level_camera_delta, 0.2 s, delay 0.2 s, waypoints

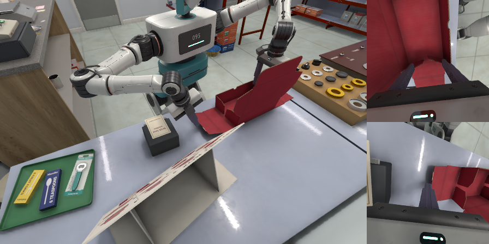R 38 562 523, 33 93 18, 81 -37 44, 0. L 375 519 717, 0 100 0, -48 0 88, 92. Base. Camera 603, -2 73 69, 100 3 0

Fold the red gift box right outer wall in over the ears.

R515493508516500471500 L502516502500500500501
